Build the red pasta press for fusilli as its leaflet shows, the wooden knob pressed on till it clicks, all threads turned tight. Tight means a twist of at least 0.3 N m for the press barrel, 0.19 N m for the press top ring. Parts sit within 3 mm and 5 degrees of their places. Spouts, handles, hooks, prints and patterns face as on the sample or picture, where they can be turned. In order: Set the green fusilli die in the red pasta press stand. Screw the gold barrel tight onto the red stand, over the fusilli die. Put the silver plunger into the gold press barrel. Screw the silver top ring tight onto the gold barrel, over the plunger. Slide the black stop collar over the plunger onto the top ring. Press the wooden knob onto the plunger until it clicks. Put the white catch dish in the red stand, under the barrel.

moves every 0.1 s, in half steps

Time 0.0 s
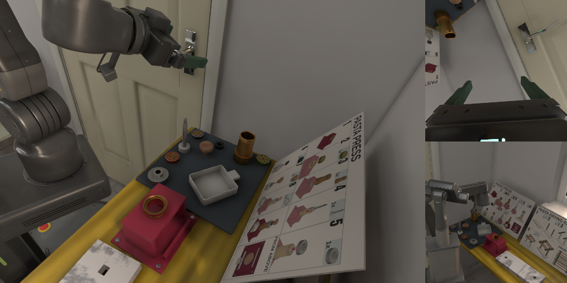C538 R490540383559531575432469566110e382483385

hold
B500505500
B499517500
B497532500
B496545500
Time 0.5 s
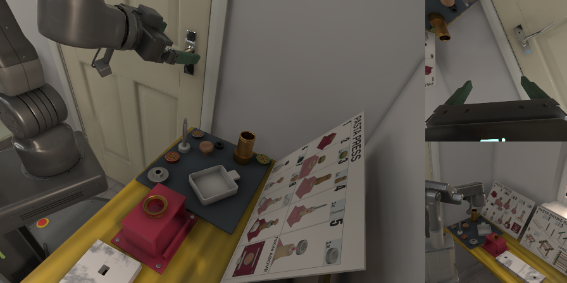C538 R484540390559531575432469566110e377483390

B496553500
R500500502 B496555501
B496551501
B497542500
B498528500
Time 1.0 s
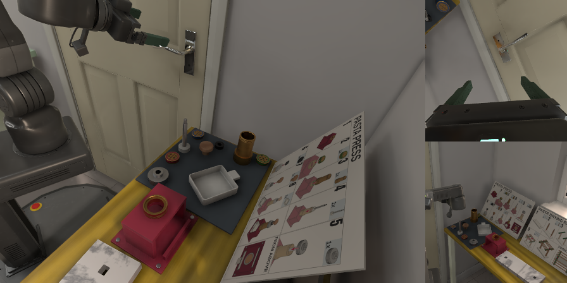C538 R465540411559531575432470566110e359483410

B499512500
hold
hold
hold
hold
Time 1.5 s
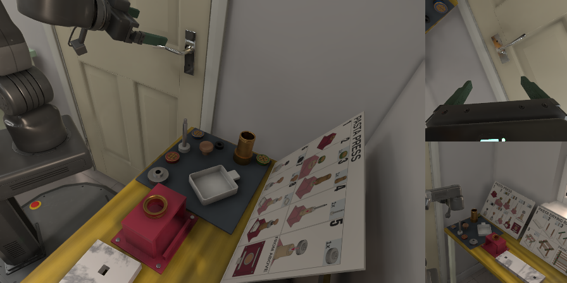C538 R465540411559531575432469566110e357483412

hold
hold
hold
R500504502
R500514502e500514500
R500530500e500532500
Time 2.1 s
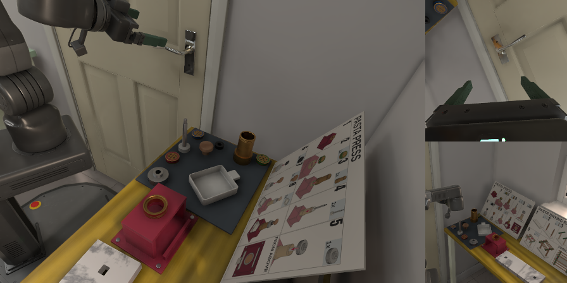C538 R465542411559531575432469566110e357484412

R500544500e502542500
R500552500e504542499
R500548502e502542498
R500544502e500542500
R500538502e500542500
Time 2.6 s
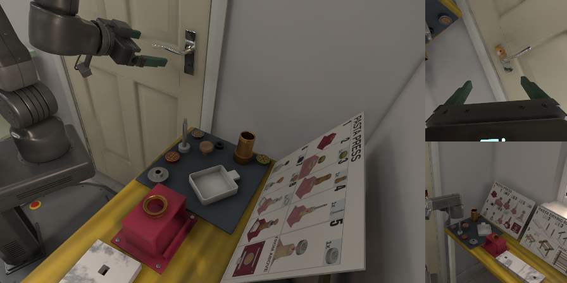C538 R465555411559531575432469566110e358496412

R500536500e498542500
R500526500e494542503
R500512500e496526503
R500502502
hold
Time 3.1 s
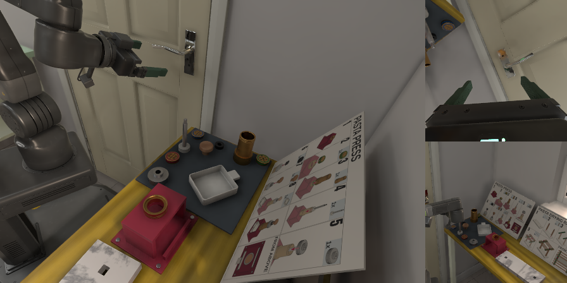C538 R465560411559531575432470566110e357504413

hold
hold
hold
R500504500496498499500
R498512500486492496500
R496522499473484492500
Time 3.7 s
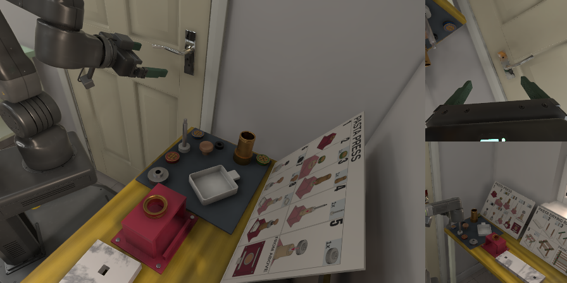C538 R465561411557534575430473566110e357503412

R494530497461476489500
R495538493450468483500
R496542485438458480500
R497542477430448477500
R500540468426438476500
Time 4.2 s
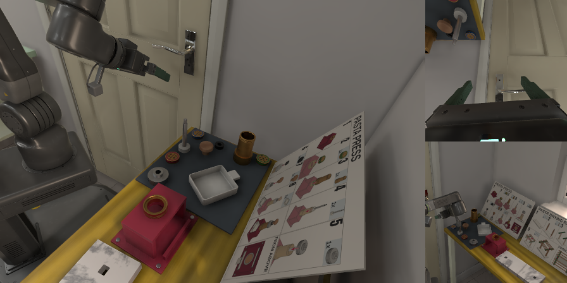C538 R463571408540562567410515540110e361503409

R505532460423432474500
R512522453423426474500
R519508450424422478500
R527498449428422481500
R530486451432426483500
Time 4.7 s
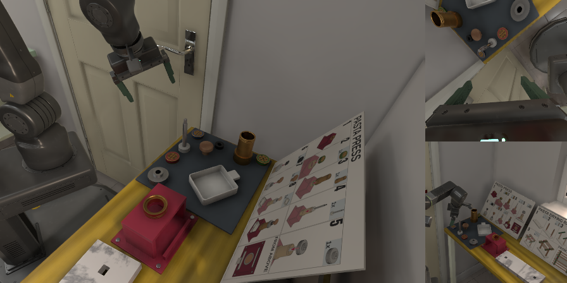C538 R467576395522592532418535454110e368502405

R534476456437430488500
R535470464444438493500
R532470474454448496500
R525474481464460497500
R518480488476472497500
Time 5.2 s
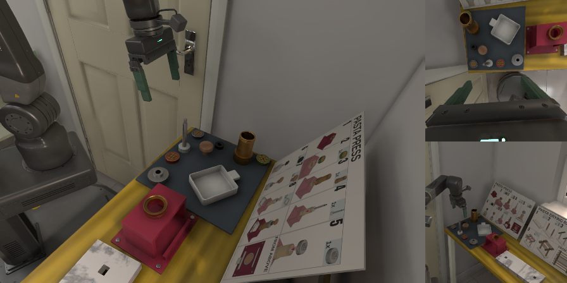C538 R476569386520598497459505409110e374502405

R511488493486486498500
hold
hold
R500500502500500500460
R516502502502500500460
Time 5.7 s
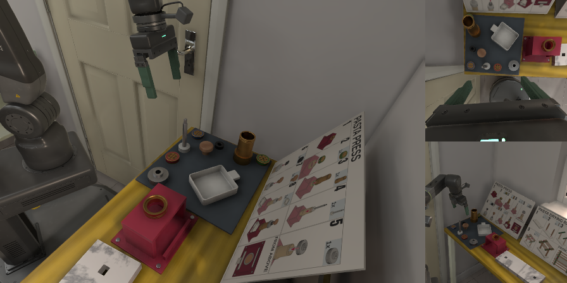C538 R478567385521597492465500406110e375502405

R536506503502500500460
R568514503502500502465
R592520504502502502500
R606524506504502502500
R608524506504502501500
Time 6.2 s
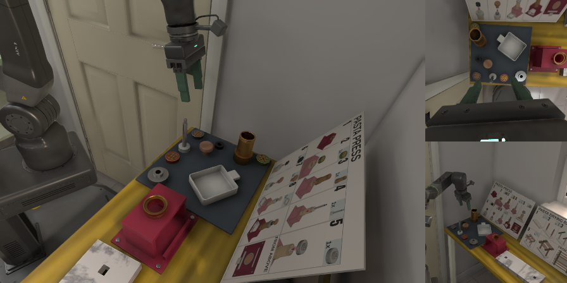C538 R497571386519598494464501407066e396505405

R606528506504502501500
R606532506502502500500
R606534506502502500500
R604536505504502501500
R600540505504504501500
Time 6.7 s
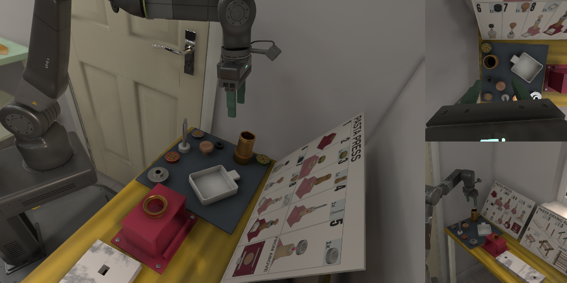C538 R527581387517599497462503407066e426517405

R598546505504504501500
R594554506502502500500
R588562503502502502500
R576572504504502502500
R562582502504502501500
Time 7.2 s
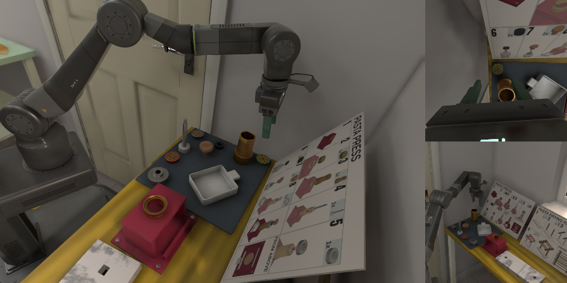C538 R552597388514599499460505409066e453539405

R538574501502502500500
R516560502
R502540502500502498500
R498526502
R498512500
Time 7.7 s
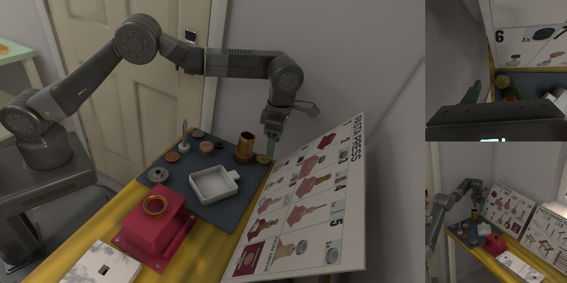C538 R558612389514599500458506409066e459546405

hold
hold
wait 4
R496496501
hold
hold
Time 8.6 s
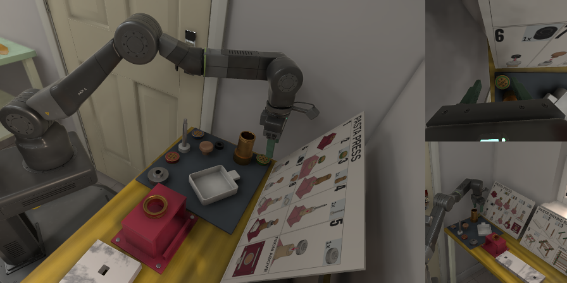C538 R558613389514599500458506409066e458546405

hold
R492502499499496504500
R486506496499492508500
R480516495500488512500
R476522495500484516500
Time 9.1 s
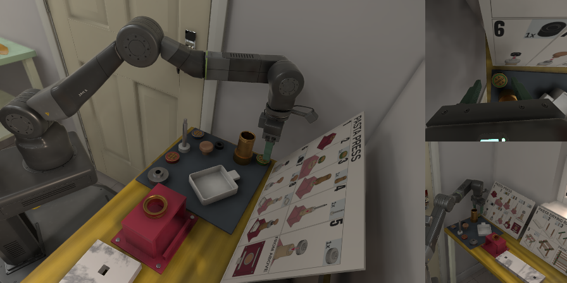C538 R555615388507600500464503407066e460547404

R478528495498486516500
R484532498499490510500
R490530499
R494522499500498502500
R498512500
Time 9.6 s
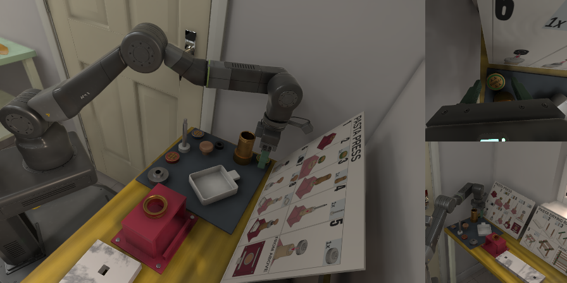C538 R552623387500600500470500404066e462551404

hold
hold
R496496501500500500460
R496496501500500500460
R498498500500500498460
R498498500500500498460
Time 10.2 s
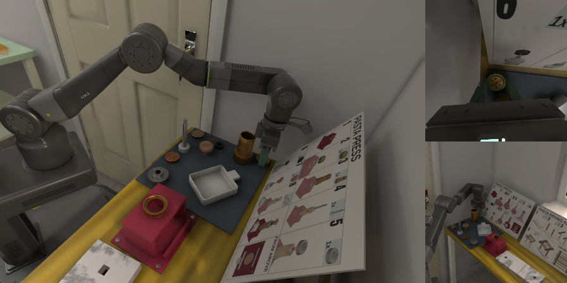C538 R552623387500600500470500404040e462551404

R498498500500500500460
hold
R498496500
R498484500
R499470496500502500500
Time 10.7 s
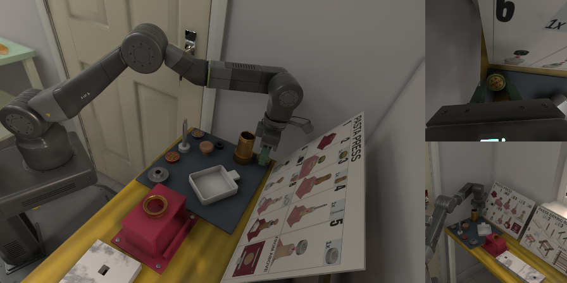C538 R552622387500600500470500404040e462551404

R500458472500508500500
R497454445500512500500
R479454425500516500500
R458456416500518500500
R442458416500520498500
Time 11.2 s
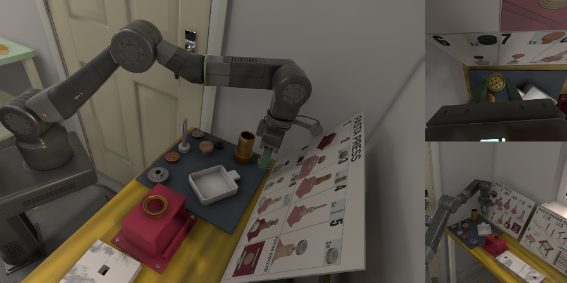C538 R547610369500600500458500409040e459548397

R436462419500520500500
R431464423500520500500
R427468426500520500500
R423468428500520500500
R420470429500520500500
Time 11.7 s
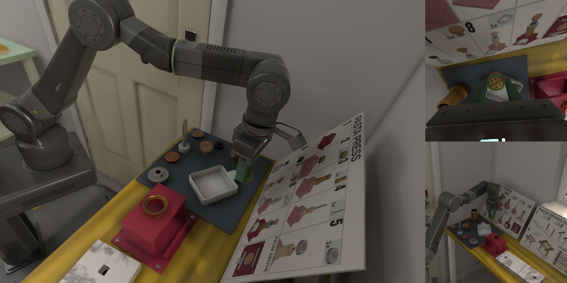C538 R528602349500600501441501419040e445533387

R420474433498520502500
R418474435498520502500
R413476436500520500500
R411476440500522500500
R408478444500522500500
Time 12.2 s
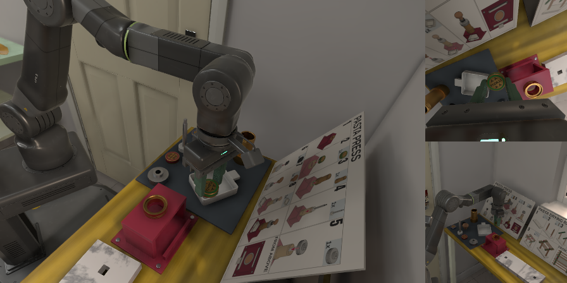C538 R505596331500600500426500432040e430522381

R406482450500522500500
R402486459500520500500
R405492474500518502500
R424500494500512502500
R451510508498506500500
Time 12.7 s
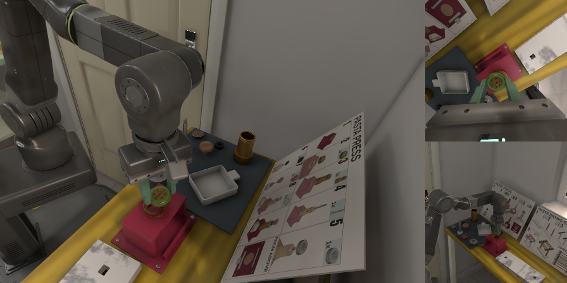C538 R482595324500600500417500444040e414514381

R476518511
R493518505
R500512502
hold
hold
hold
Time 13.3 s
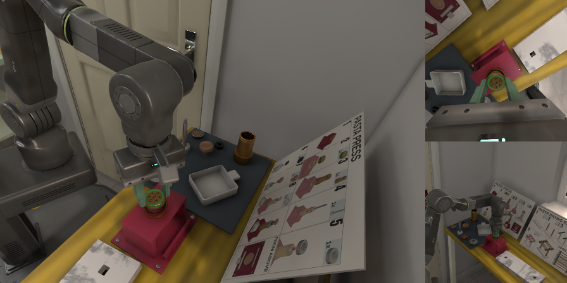C538 R480598325500600500417500445040e412513382

hold
hold
hold
R500498502
R502500502
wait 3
R498500500
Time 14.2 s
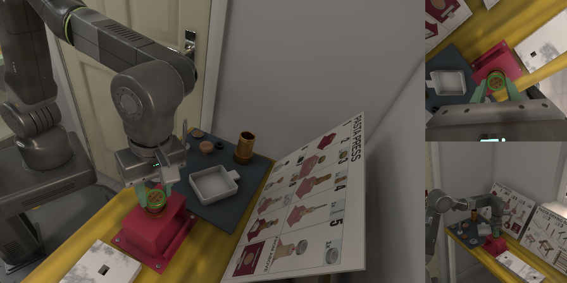C538 R481598325500600500417500445040e412513382

R500506498
R500510498
R500510500
R500508502
R500506502
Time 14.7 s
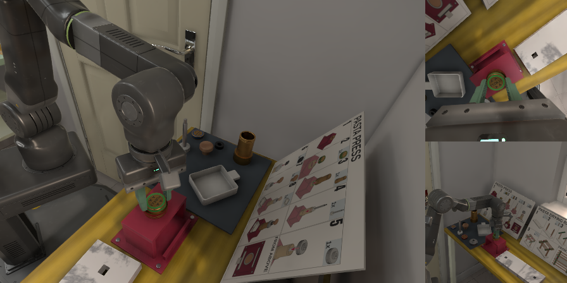C538 R481601325500600500417500445040e413513381

R500504502
hold
R500502502
R500500502500500500500
R500500502502500500516
hold
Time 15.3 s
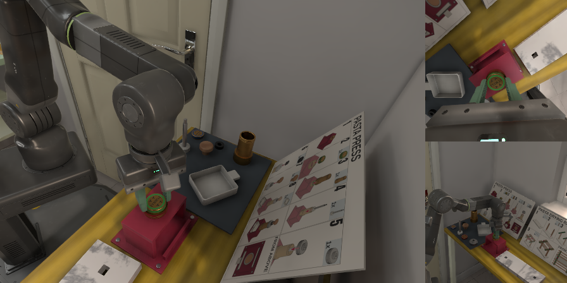C538 R481601325500600500417500445040e414513381

hold
hold
R498496502
R498488502498496500500
R500478502498488500512
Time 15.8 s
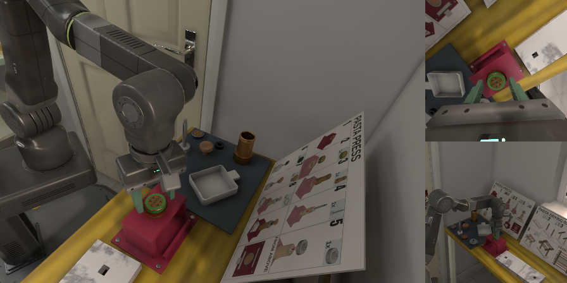C538 R481601325500600500417500444056e413513381

R507466509500478500500
R514460518500470500500
R523466527500466500500
R526474534500464500500
R531482538500462500500
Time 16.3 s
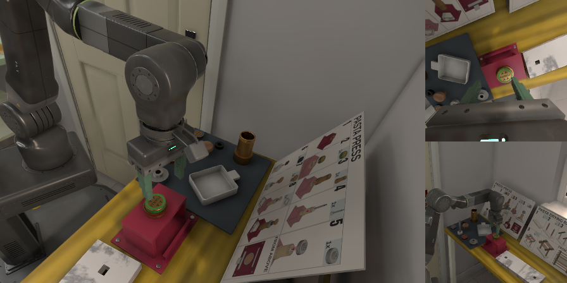C538 R486592330500600500436500423068e413513384

R531484540500462500500
R531488538500464500500
R531488538500464500500
R531490538500462500500
R533490539500462500500
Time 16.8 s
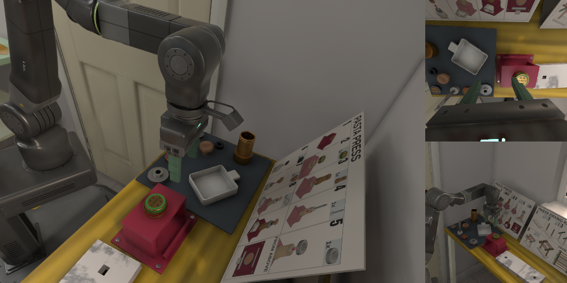C538 R495589340500600500467499406068e417513388

R531492540502464500500
R531492540502464498500
R531494540500464498500
R533494541500464500500
R533494541500462500500
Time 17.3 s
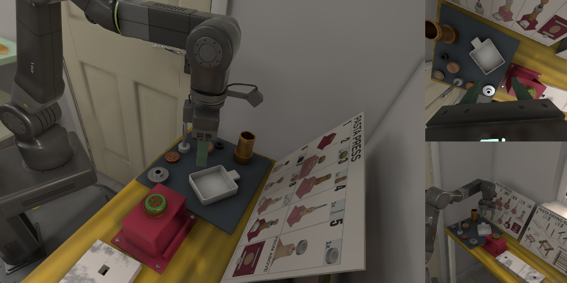C538 R504587351500600500501500400068e421515391

R533496541500462500500
R533496541500464500500
R533496541500464498500
R531498540500462498500
R531496540500462500500
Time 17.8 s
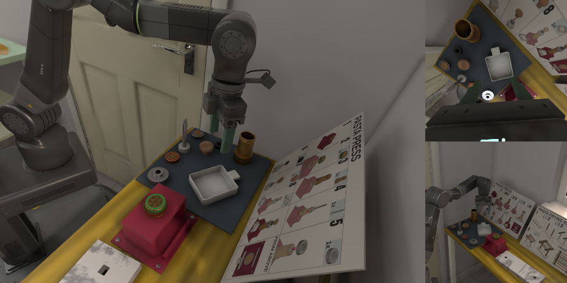C538 R513587362500600500536500407068e427518395

R533498541500464500500
R535500541500464500500
R533500541500464500500
R533502543500464500500
R533502543502462498500
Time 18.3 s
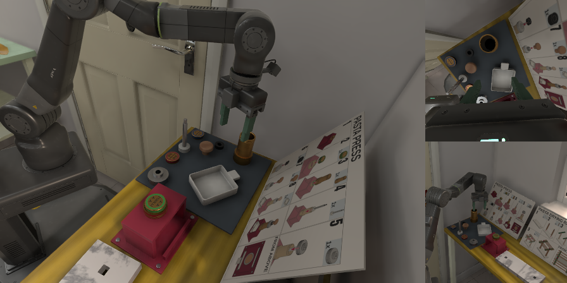C538 R523587373499600500566500425068e434522399

R533502543502462498500
R533504541500464500500
R533508541500464500500
R533514541500464498500
R529518538500466498500
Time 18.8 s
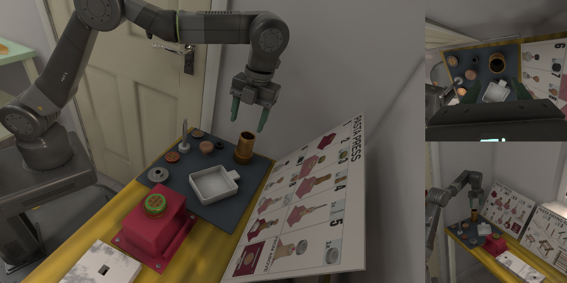C538 R533590384500600500588500452068e442528403

R521522527500472500500
R510524513500482500500
R501524506500492500500
R498522502
R498512500
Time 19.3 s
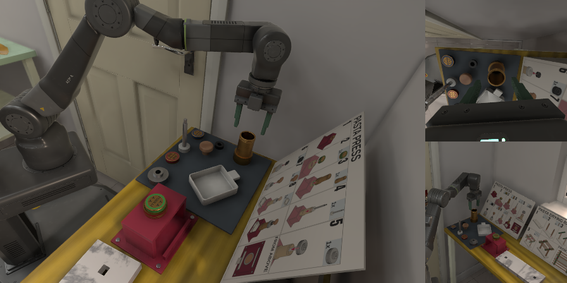C538 R536596388499600500594501466068e446531405

R498502500500500498500
hold
hold
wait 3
R496496499
hold
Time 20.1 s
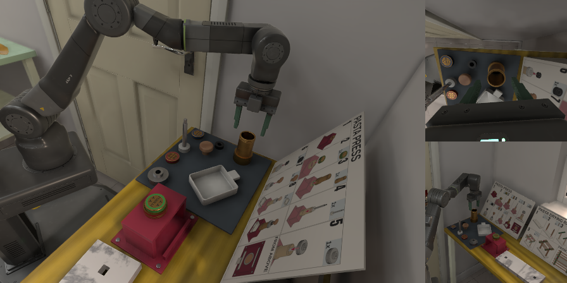C538 R536597388500600500594500466068e445531405

hold
hold
R498512500
R498530500
R496548499
R496554501
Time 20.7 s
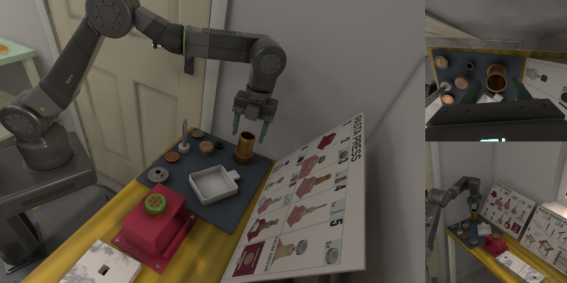C538 R536605388500600500594500466068e446531405

R498546502
R498530502
R498512500
hold
hold
R498498500500500500460
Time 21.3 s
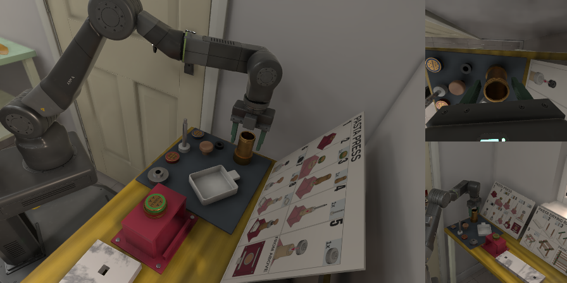C538 R536610388500600500594500466068e447533405

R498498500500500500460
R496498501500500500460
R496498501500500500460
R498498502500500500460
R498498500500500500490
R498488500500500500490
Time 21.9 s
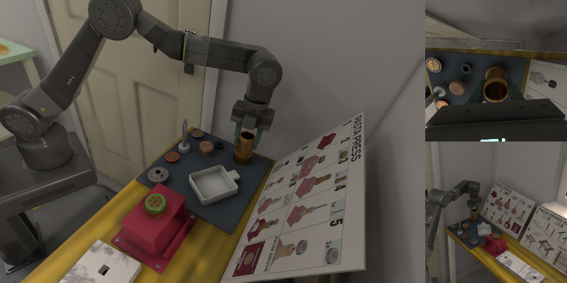C538 R536611388500600500594500466046e447533405

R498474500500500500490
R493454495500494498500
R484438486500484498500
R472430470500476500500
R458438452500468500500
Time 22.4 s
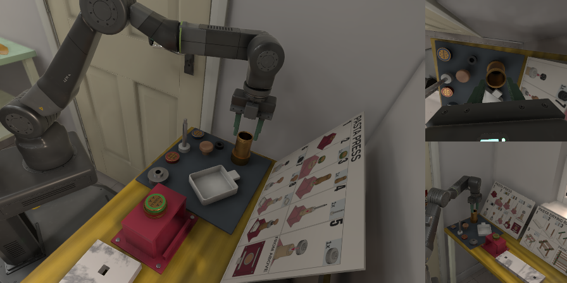C538 R533599385500600500597500476047e443529403

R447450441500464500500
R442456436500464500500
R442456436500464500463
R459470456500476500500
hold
